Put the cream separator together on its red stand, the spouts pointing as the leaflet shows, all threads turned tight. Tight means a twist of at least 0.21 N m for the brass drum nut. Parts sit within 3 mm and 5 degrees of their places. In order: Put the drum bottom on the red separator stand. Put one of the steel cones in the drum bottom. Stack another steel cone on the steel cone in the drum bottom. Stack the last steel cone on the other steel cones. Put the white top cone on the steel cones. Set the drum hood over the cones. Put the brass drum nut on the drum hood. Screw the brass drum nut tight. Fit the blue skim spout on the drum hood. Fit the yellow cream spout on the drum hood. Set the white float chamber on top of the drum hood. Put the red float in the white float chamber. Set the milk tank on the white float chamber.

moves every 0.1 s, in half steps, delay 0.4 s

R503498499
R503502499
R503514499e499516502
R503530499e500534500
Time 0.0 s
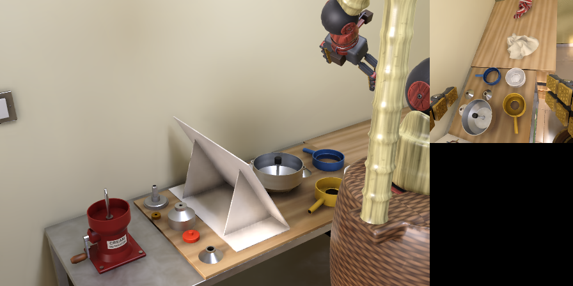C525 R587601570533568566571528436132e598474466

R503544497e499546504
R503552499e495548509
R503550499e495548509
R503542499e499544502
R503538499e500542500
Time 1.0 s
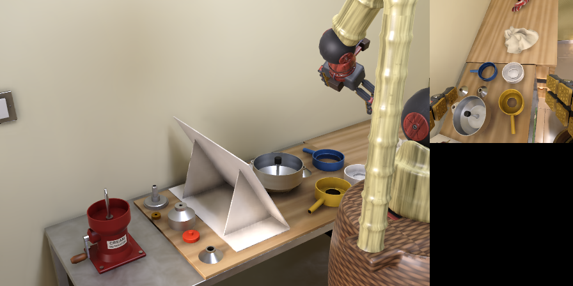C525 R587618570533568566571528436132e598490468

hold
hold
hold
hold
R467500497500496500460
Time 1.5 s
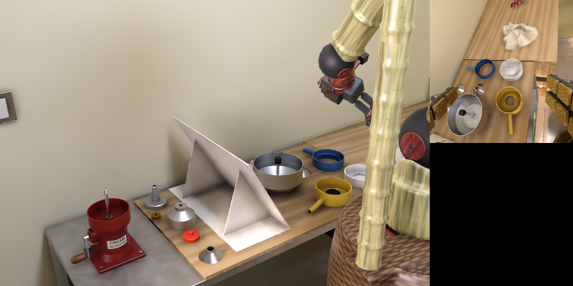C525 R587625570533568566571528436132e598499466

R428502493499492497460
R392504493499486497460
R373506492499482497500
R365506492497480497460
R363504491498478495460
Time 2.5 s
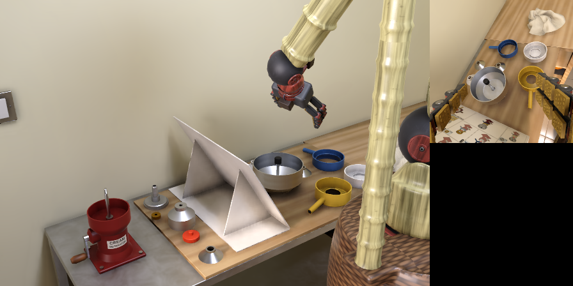C525 R548627568524567570583523449103e585500477

R363504495498468493500
R363504495500468494500
R361508497500468494500
R364520500500466494500
R368534506500466494500
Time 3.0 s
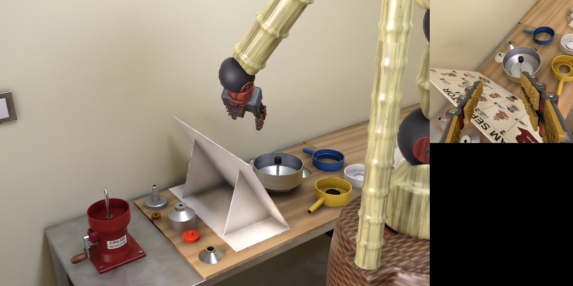C525 R511630566511568573594516471057e568504482

R385558518502466494500
R404582529502466494500
R428602540502470494500
R441610545503472497500
R447616547503474497500
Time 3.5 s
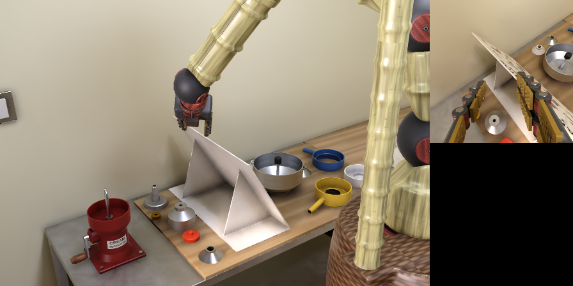C525 R475636566495567574600509498050e549512486

R449614547503476497500
R450608546503480497500
R453598541503482499500
R464580534502486501500
R474558525502490501500
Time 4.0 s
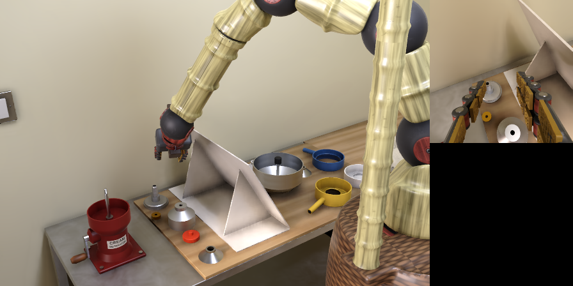C525 R456664577482567572597502522050e530533498

R489530513
R501508504
hold
hold
hold
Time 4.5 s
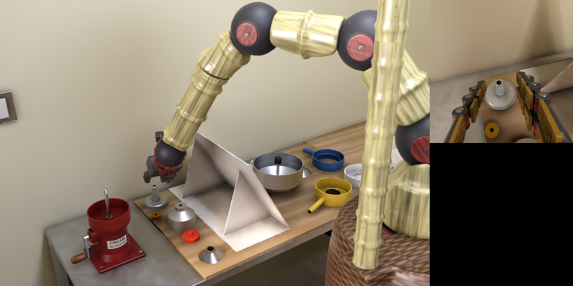C525 R445686586475566571594500534050e520555507

hold
hold
R504494499
hold
R504494499
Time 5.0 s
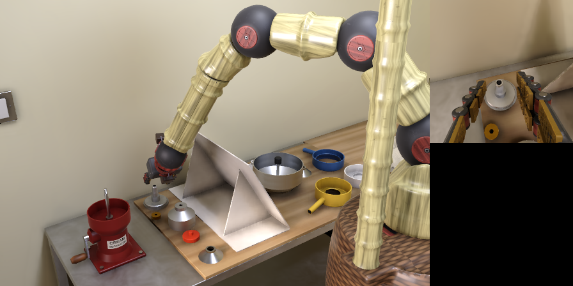C525 R446687586474566571594500534050e519556508

hold
hold
R496516505
R491536514
R489550519
R490544522500498500500
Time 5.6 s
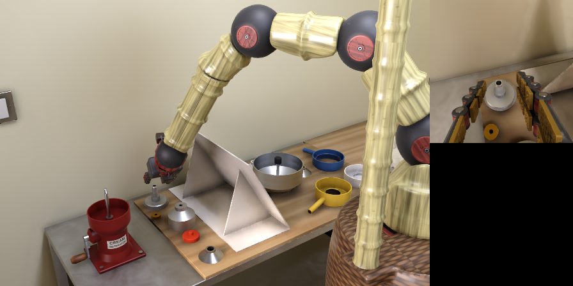C525 R446686587474566571594500534050e519556508

R494532517
R498520512
R500508506
R501504503
hold
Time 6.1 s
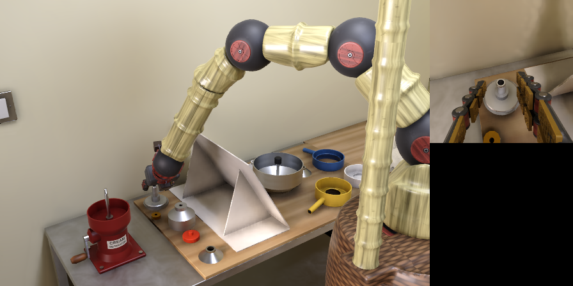C525 R443696590475566571594500534050e516565511

hold
hold
R503496499500500500460
R503496499500500500460
R503496499500500500460
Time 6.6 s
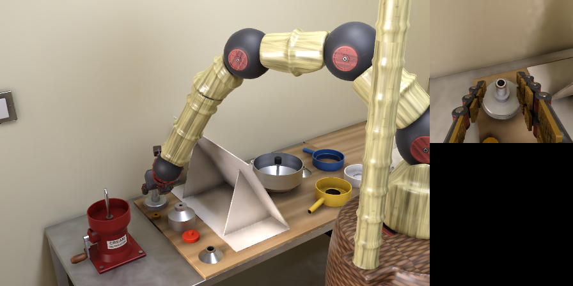C525 R442700592474566571594500535050e515569513

hold
hold
R504496499500500500460
R504494499500500500463
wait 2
R503496499
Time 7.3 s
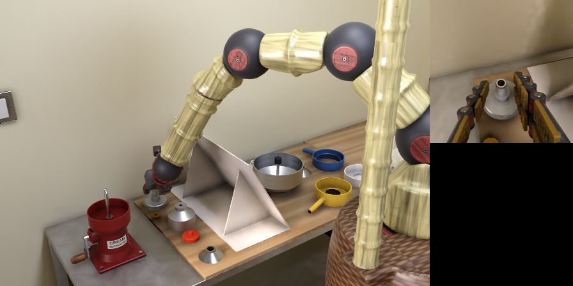C525 R442700593474566571594500535037e515569513

hold
hold
hold
hold
R503494497
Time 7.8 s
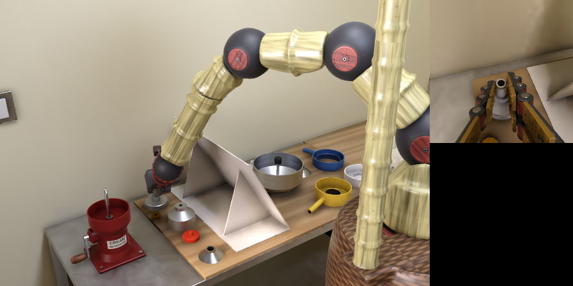C525 R442700593474566571594500535018e515569513

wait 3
R502470494
R498446487499498502500
R489424466499494502500
R484420443500490500500
R475412427502486501500
R473408422502484501500
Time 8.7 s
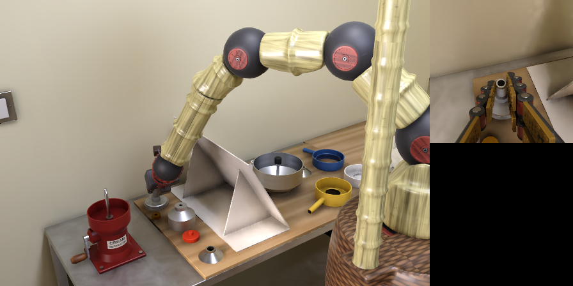C525 R442699592474566570594500535018e516568512

R472406420500482500500
R472408418500480500500
R472406418500480500500
R472408420500482500500
R473412427500484500500
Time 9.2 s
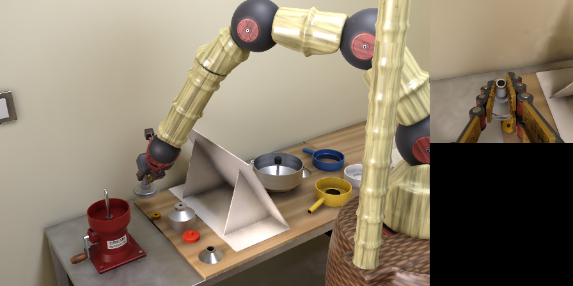C525 R437678578467565568590500544018e520550502

R477424434500486500500
R481436446500490500500
R487452459500494500500
R494472476
hold
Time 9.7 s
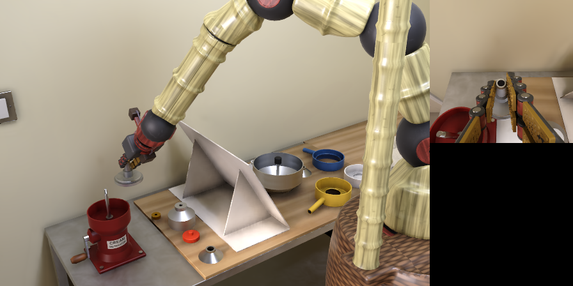C525 R429655557456566561582500558018e528532490

hold
hold
R496494477
R485494454
R478494437
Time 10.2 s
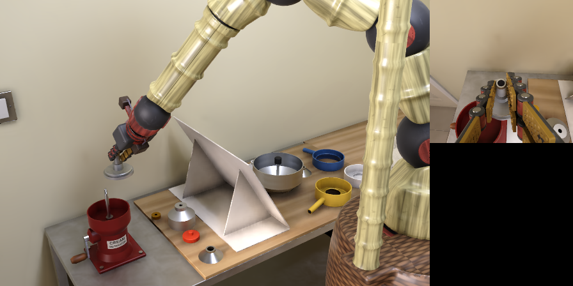C525 R426646548453566559578500562018e530526486

R476496436
R481500446
R488502464
R496502482
hold
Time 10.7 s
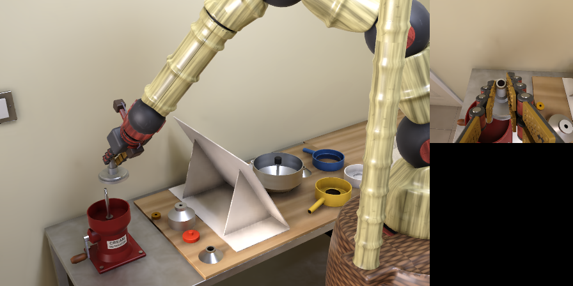C525 R423646541453566559579500562018e529526482

hold
hold
R504502499
R503510499
R503514499
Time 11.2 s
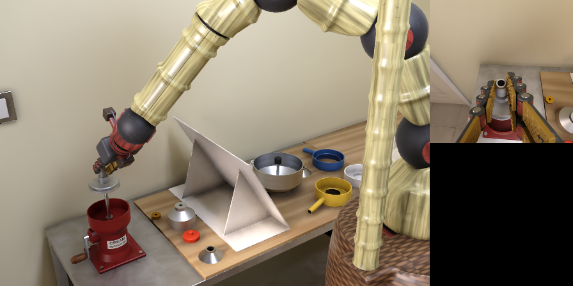C525 R419647532453566559579500562018e526527478

R503514499
R504516499
R504524499
R504534499
R503544497
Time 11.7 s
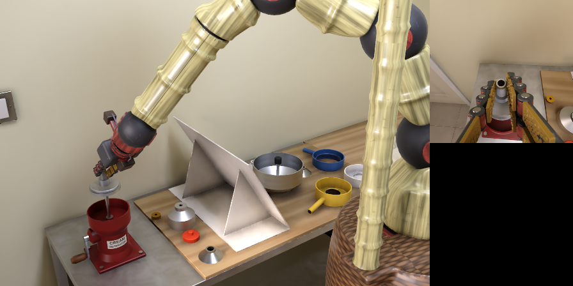C525 R419649533453566559579500562018e525529478

R503548497
R503548499
R504542499
R504536499
R504526499
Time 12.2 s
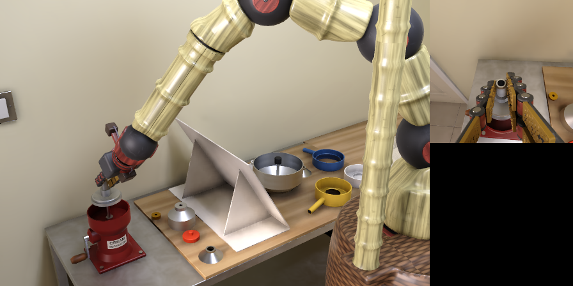C525 R419658533453566559579500562018e522534479

R503518499
hold
hold
R504496499
hold
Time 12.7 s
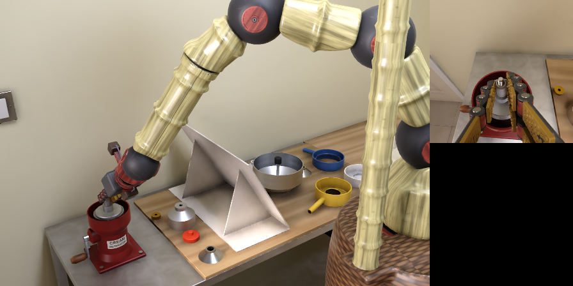C525 R419670533453566559579500562018e517542480

R504498499500500500514
hold
hold
hold
hold
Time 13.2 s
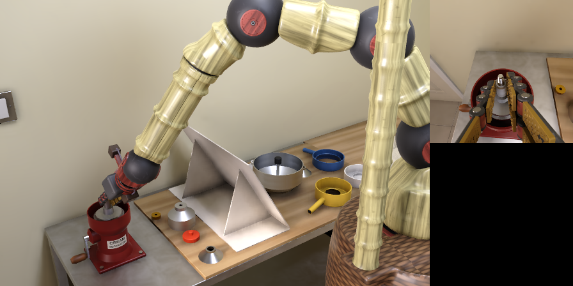C525 R419671533453566559578500562018e517543480

hold
hold
hold
R509462493
R514428484500500500514
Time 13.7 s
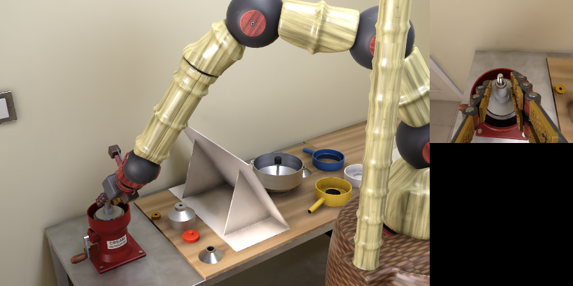C525 R419672533453566559578500562032e517544480

R519416482498500499500
R531438484495500496500
R555486490486502491500
R581532493480504484500
R605562493472506477500
R613564492465506473500
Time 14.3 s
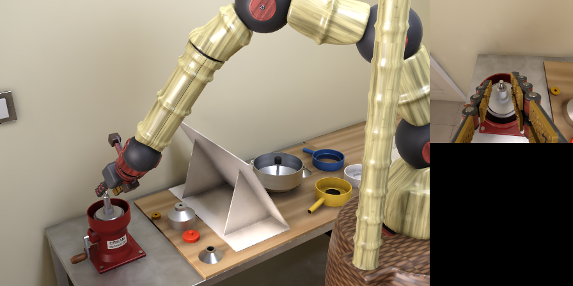C525 R421661530453566559578500562032e522535478

R610562491463506474500
R599558491465506474500
R593554491468506476500
R588552491470506478500
R586550491469506480500
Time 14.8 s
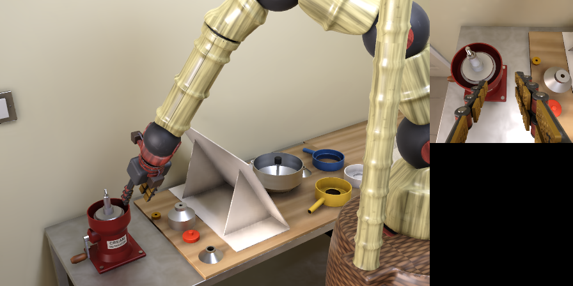C525 R442668528467583545580500559046e527527482

R589550490469504480500
R595554490471504481500
R593552491474504484500
R577542492481502489500
R553528494488502491500
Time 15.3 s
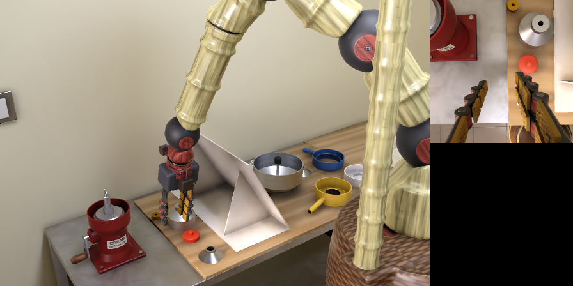C525 R465683526486597520584500555046e525525494

R525510496
R507500498
hold
hold
hold
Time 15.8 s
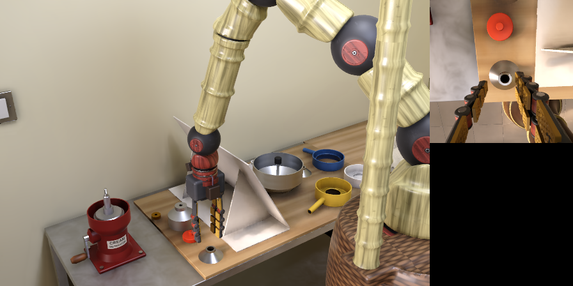C525 R486695525499600501585501552046e524530505

hold
hold
R502496501
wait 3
R504520501
R506542502
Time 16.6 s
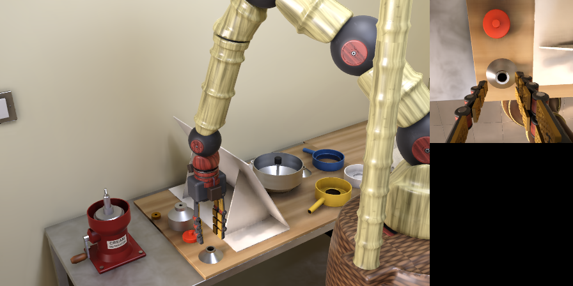C525 R486696525500600500585500552046e524530505

R506546500498500499500
R502530501
R503516499
R505506498
R505500498
hold
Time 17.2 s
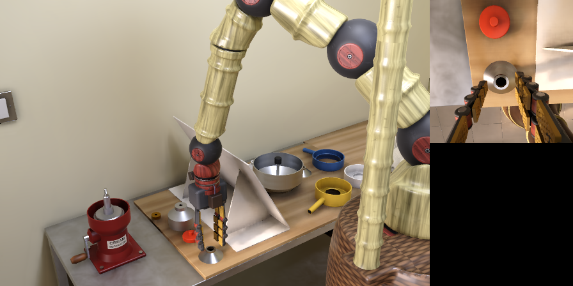C525 R487703525500600500585500552046e521536507

R502498501500500500460
R502498501500500500460
R503496499500500500460
hold
hold
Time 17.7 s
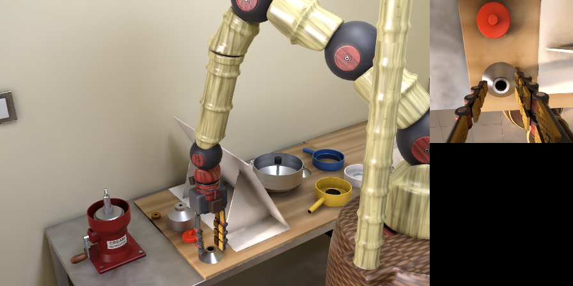C525 R487706525500600500585500552046e519538508

R503496499500500500460
R503498499500500500464
hold
hold
hold
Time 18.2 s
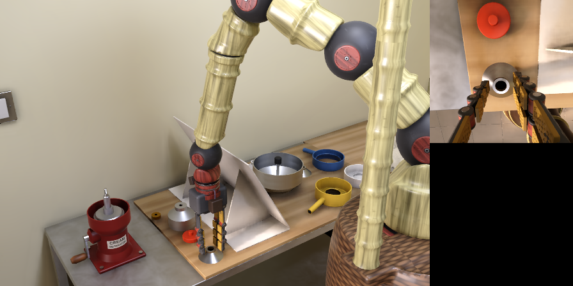C525 R487706525500600500585500552036e519538508

hold
hold
R496470499
R487444502
R457424506501500503500
R433420508
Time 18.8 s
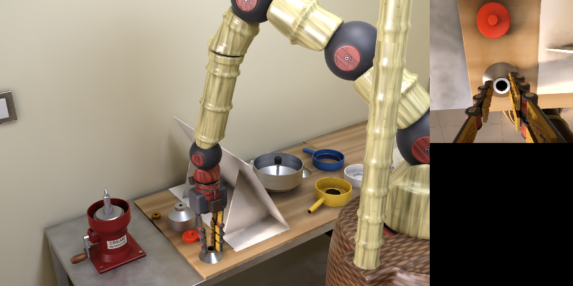C525 R487706525500600500585500552026e519538508

R410412512500502500500
R404410512
R402408513500502500500
R404408512
R404408512499502502500
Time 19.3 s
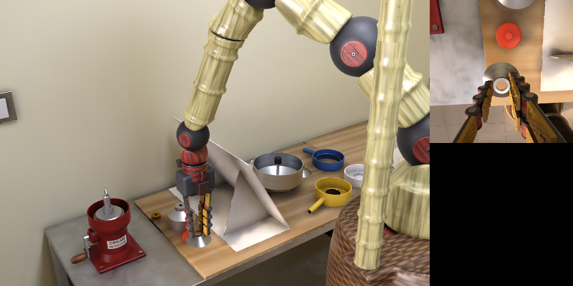C525 R476690526499600500585500552026e523530504

R402410512499504502500
R400410511
R401416509502502501500
R403434510
R409458512499502502500
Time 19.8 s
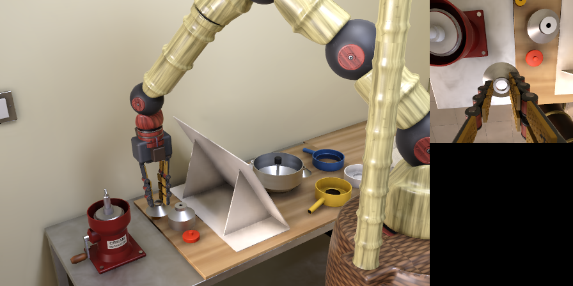C525 R450667530500600500586500550026e523527499

R423486513499502502500
R442504513
R470506506
R493500502
hold
